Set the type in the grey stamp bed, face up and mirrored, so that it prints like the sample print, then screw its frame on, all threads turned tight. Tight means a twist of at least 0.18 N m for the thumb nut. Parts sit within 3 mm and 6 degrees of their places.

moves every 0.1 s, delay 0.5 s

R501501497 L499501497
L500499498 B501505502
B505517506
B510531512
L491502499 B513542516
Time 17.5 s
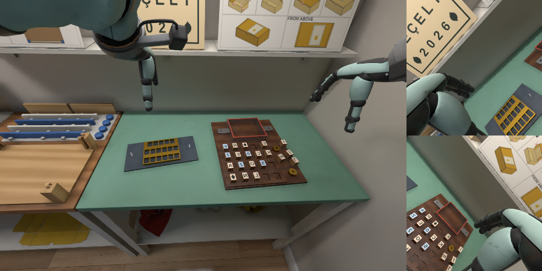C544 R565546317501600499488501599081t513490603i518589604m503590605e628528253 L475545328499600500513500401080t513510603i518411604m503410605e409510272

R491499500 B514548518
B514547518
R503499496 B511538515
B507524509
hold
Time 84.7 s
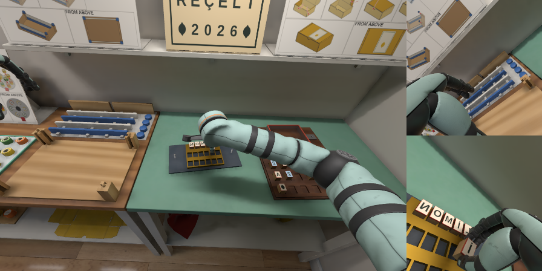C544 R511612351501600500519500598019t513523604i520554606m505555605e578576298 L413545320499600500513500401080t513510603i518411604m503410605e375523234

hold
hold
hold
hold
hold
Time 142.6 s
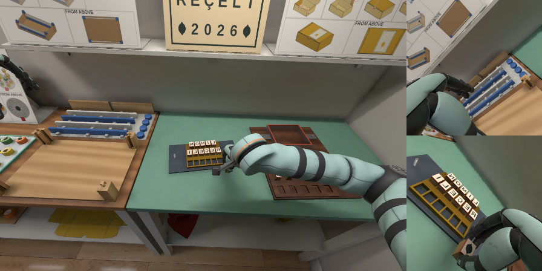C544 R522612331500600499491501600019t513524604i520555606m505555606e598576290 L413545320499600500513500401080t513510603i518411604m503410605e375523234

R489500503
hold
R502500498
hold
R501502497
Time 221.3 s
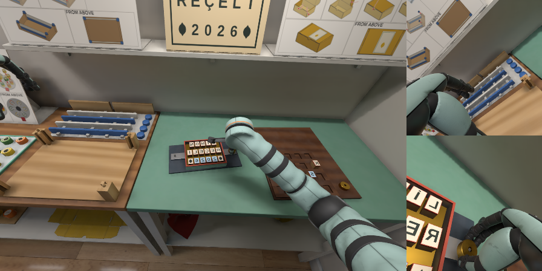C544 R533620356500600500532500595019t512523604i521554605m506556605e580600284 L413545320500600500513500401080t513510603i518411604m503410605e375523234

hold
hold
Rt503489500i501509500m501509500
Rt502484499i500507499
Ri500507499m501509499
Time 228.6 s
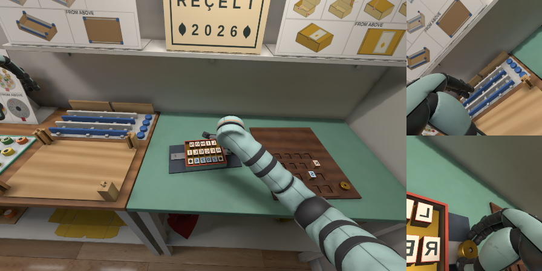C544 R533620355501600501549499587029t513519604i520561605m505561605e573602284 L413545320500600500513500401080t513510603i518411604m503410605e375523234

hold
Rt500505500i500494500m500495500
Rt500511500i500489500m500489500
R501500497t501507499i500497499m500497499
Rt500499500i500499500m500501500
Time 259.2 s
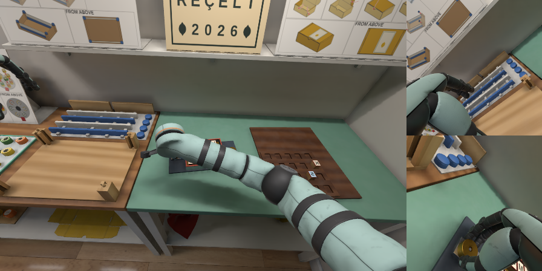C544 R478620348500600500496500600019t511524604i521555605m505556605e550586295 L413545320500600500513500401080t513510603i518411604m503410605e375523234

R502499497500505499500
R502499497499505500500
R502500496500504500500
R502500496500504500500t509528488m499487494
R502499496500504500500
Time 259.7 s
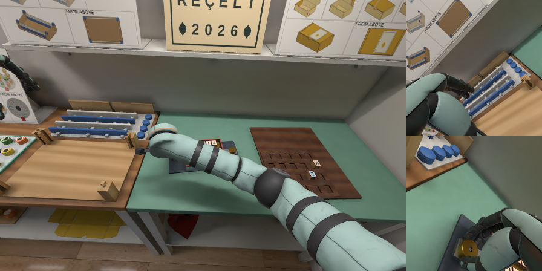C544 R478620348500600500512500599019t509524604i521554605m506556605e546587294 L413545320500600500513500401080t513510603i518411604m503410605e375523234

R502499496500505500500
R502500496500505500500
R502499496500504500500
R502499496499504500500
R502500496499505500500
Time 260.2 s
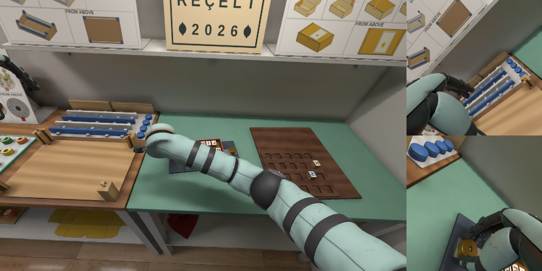C544 R478620348500600500519500598019t511524604i522555605m505556605e543588293 L413545320500600500513500401080t513510603i518411604m503410605e375523234

R502500496500505500500
R502499496500505500500t509528488
R502499496500505500500
R502500496500504500500
R502500496500504499500
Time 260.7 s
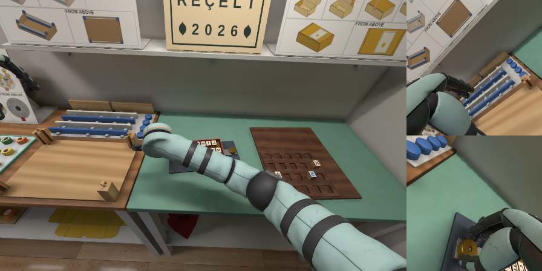C544 R478620348500600500527500596019t511524604i522555605m505556605e541588292 L413545320500600500513500401080t513510603i518411604m503410605e375523234

R502499496500505500500t510528488i496485495
R502499496500504500500
hold
L502499498
hold
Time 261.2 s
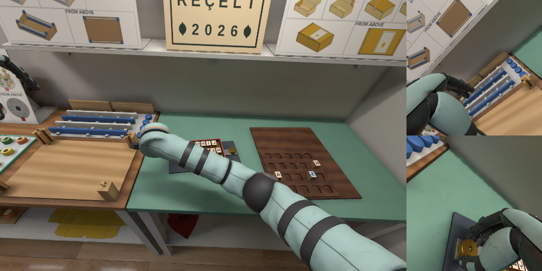C544 R478620348500600500535500594019t511524604i522555605m505556605e538588291 L413545320500600500513500401080t513510603i518411604m503410605e375523234

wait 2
Rt504492500i501509500m501509500
Rt503484499i500508499m501509499
Rm501509499
Rt500489500i500506500m500505500
Rt501500501i498502501m498500501
Rt501505501m498498501
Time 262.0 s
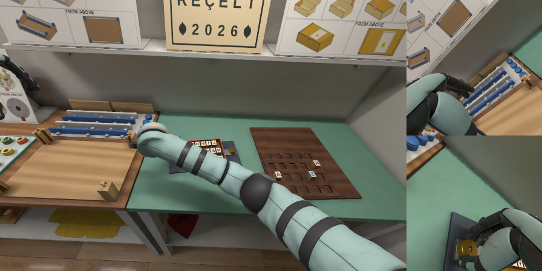C544 R478620348500600500538500593019t511524604i521555605m505556605e537588291 L413545320500600500513500401080t513510603i518411604m503410605e375523234

Rt501506501i498498500
hold
Ri499499500
hold
R502500495499500500500
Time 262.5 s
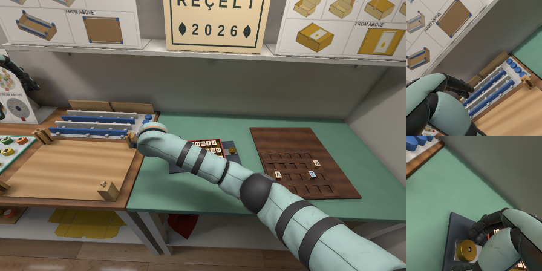C544 R478620348500600500538500592044t514509604i521565605m505566604e537588291 L413545320500600500513500401080t513510603i518411604m503410605e375523234

hold
Rt497503500i502498500m501498501
Rt497509500i502492500m501493501
R501500496t498513499i501488500m501488500
Rt500505499i500498500m500498499
Rt501513496i499494498m500495497
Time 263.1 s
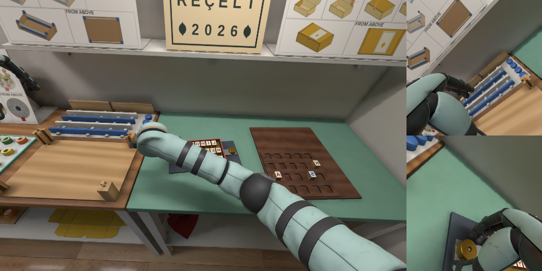C544 R478620348500600500538500592036t515514605i518563605m504564605e537588291 L413545320500600500513500401080t513510603i518411604m503410605e375523234

Rt503524491i498489496m500490495
Rt503529488i498485495m500487495
hold
R502500496500501500500t501522492i499488496m499489496
R502500495500505500500t501520493i499489497m499490497
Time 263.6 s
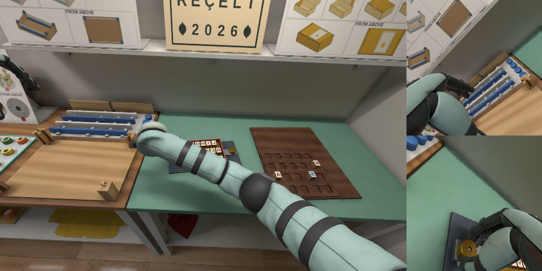C544 R478620348500600500539500592024t513521605i520557606m505558605e537588291 L413545320500600500513500401080t513510603i518411604m503410605e375523234

R502500495500510500500
R502500495499512500500
R503500495499512500500
R503500494500509500500t504521493m500489496
R503500494500505500500t505524491i498488496m500487495
R503500494500504500500t506527489i498487495m500486494
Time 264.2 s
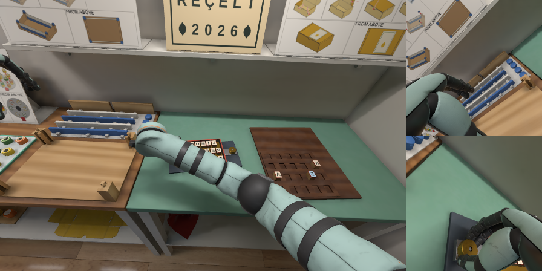C544 R478620348500600500544500590020t513524604i520556605m505557605e536588290 L413545320500600500513500401080t513510603i518411604m503410605e375523234

R503500494500504500500t506528488i498486495m499485494e492484505
R503500494499503500500e493483506
R503499494499503500500t507528488e493483506
R503499494500504500500e493484506
R503499494500504500500e493484506
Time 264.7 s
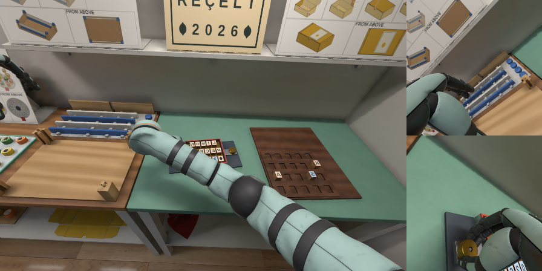C544 R478620348500600500558500582020t511524604i520555605m505557605e530587288 L413545320500600500513500401080t513510603i518411604m503410605e375523234

R503499494499504500500e492484505
R504499494499504500500e492484504
R504499493500504500500e492484504
R504499493500504500500t509528488i496486495e492484504
R504499493499504500500e491484503
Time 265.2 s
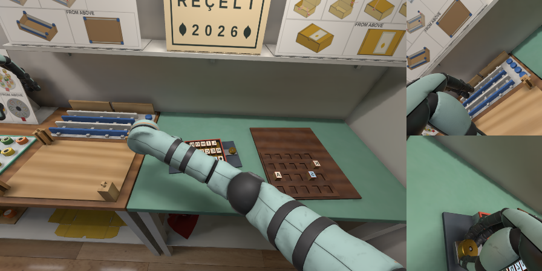C544 R478621348500600500563500577019t510524604i522555605m504557605e529585289 L413545320500600500513500401080t513510603i518411604m503410605e375523234

R504499493499504500500e491485503
hold
hold
Rt511528488
hold
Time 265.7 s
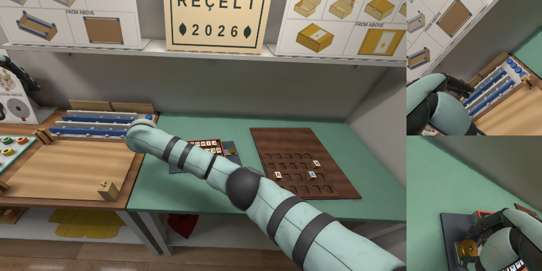C544 R478620348500600500568500573019t510524604i521555605m504557605e528582290 L413545320500600500513500401080t513510603i518411604m503410605e375523234

hold
Rt503493500i501509500m500509500
Rt501484499i500507499m500509499
Ri499507499m501509499
Ri499507500m500505500
Rt500499501i499503501m499501501
Rt501504501i500501501m499499502
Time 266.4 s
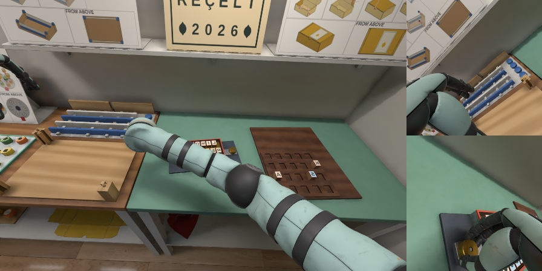C544 R478620348500600500570500571019t511524604i521555605m504557605e528580291 L413545320500600500513500401080t513510603i518411604m503410605e375523234

Rt501506501m498497502
Ri500499500m499496502
Ri500499500m499496501
Rm500497500
Rm501499498
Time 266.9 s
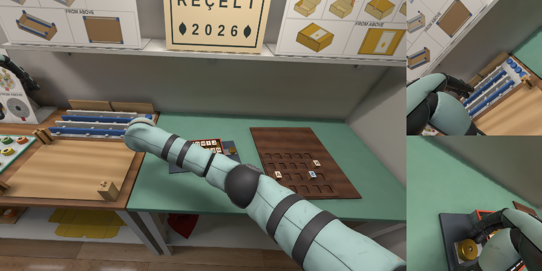C544 R478620348500600500570500571042t512510604i520565605m504565605e528580291 L413545320500600500513500401080t513510603i518411604m503410605e375523234

Rm502503497
R504500493499499500500t500501500i500499500m502502499
R503500493500492500500
R503499494500485500500
R503499494499481500500
R502500495499481500500
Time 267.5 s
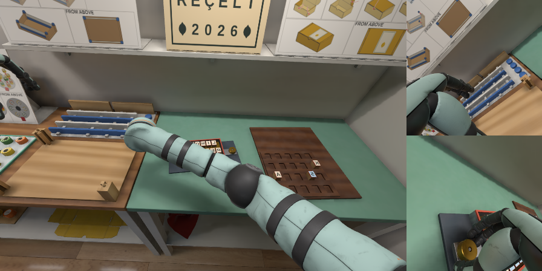C544 R478620348500600500570500571034t513515604i520563605m503560606e528580291 L413545320500600500513500401080t513510603i518411604m503410605e375523234

R502500496500481500500
R502500496500482500500
R502500495499489500500
hold
R502500496
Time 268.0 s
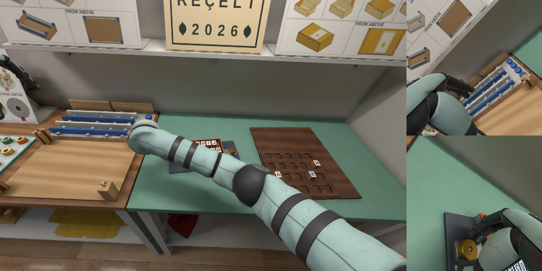C544 R478620348500600500555500583034t513516604i520563605m505562605e534582293 L413545320500600500513500401080t513510603i518411604m503410605e375523234

hold
Rt499502500i500498500m500498500
Rt499508500i500493500m500492500
R503499496t500511500i500489500m500489500
Rt500504500i500499500m500499500
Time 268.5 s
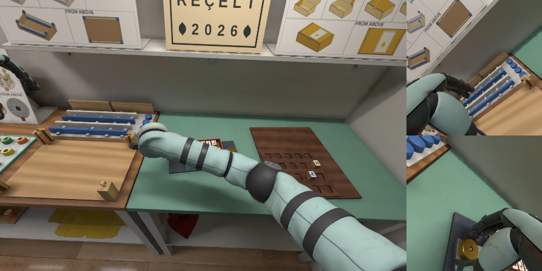C544 R478620348501600500533500594034t513516604i520563605m505562605e540583295 L413545320500600500513500401080t513510603i518411604m503410605e375523234

Rt501511497i499497499m500496498
Rt502522492i498492497m499491495
Rt503527488i498488496m499487494
Rt502522491i499490497m500489495
R503500496500501500500t502525490i499486496m500485494
R503499496500506500500t501524491i499487497m500485495e489490501
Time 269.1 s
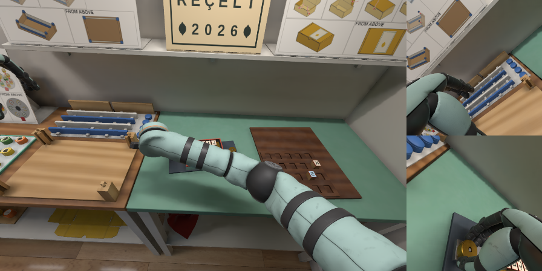C544 R478620348500600500534500594023t513521605i520557606m505557606e541582295 L413545320500600500513500401080t513510603i518411604m503410605e375523234

R503499496500511500500t500519494i499491498m500488496
R503500495500514500500t501522492i498490497m500487495
R503500495499514500500t502525490i498489496m499486494
R504500494499510500500t504528488i497488496m499484494
R504500494500506500500
R504500494500505500500t506528488m499484493
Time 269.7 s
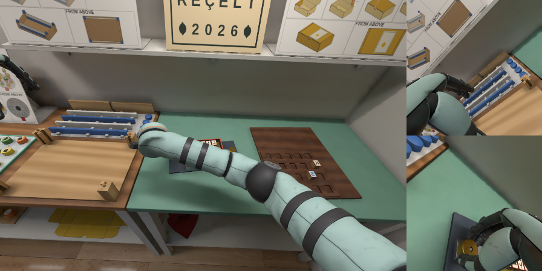C544 R478620348500600500537500593019t513524604i521555605m505557605e540582295 L413545320500600500513500401080t513510603i518411604m503410605e375523234

R504499494500505500500
R504500494499505500500
R504500493499505500500
R505499493500505500500t508528488
R505500493500505500500
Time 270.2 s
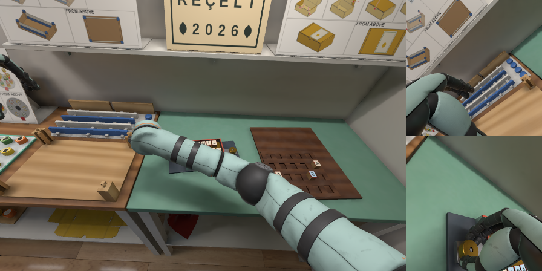C544 R478620348500600500554500584019t510524604i520555605m506557605e534581293 L413545320500600500513500401080t513510603i518411604m503410605e376523234

R505500493499505500500
R505499493499505500500
R505499492499505500500
R505500492499505500500t509528488m498483493
R505500492500505499500
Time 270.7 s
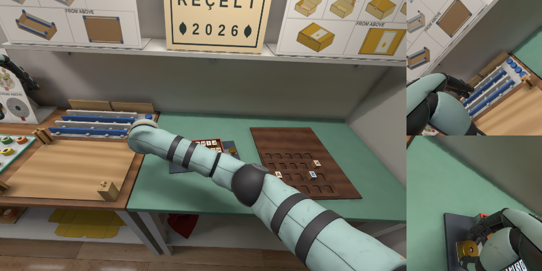C544 R478620348500600500561500579019t510524604i520555605m507558605e532581292 L413545320500600500513500401080t513510603i518411604m503410605e376523234

R505499492500505499500e489485501
Re492485502
Rt510528488m497482492
hold
hold
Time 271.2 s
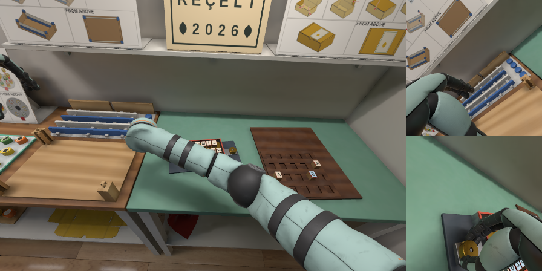C544 R478620348500600500567500574019t510524604i520554605m507558605e529580291 L413545320500600500513500401080t513510603i518411604m503410605e376523234

hold
Rt502492500i501509500m502507500
Rt500484500i500507499m504510501
Ri499507498m505511500
Ri499507499m501506500
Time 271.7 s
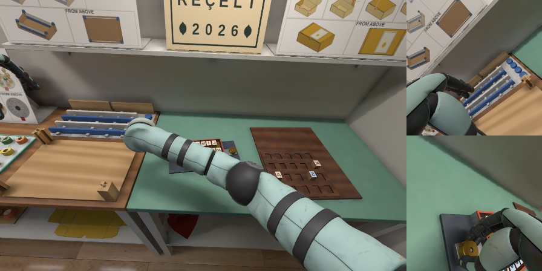C544 R478620348501600500570499572019t511524604i520554605m506558605e529578291 L413545320500600500513500401080t513510603i518411604m503410605e376523234

R504500493t501500500i499503501m497499500
Rt502505500i499500502m495496500
hold
Ri499499501m496496500
Rt500502500m497496499
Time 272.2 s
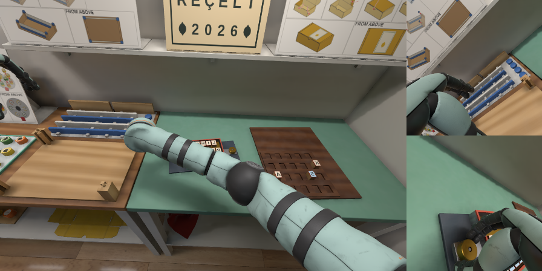C544 R478620348501600500570499571038t513512604i520561604m508566606e528579292 L413545320500600500513500401080t513510603i518411604m503410605e375523234

Rm497497499
Rm499499500
Rm502502501
R504499493t499497501i502503500m503506501
R504496492t499493500i502507500m503511500
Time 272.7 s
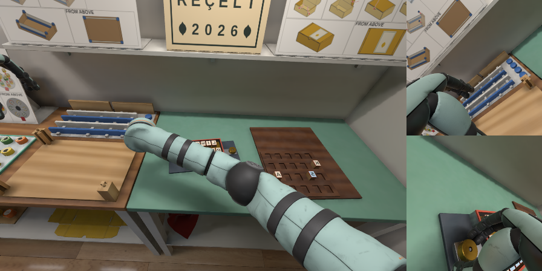C544 R478620348501600500570499571037t514514604i519563605m504563605e528579292 L413545320500600500513500401080t513510603i518411604m503410605e375523234

R504492492m502509500
R504488493m502507500
R503483493m501502500
R504479492499496500500
R508477491499490500500m500499500
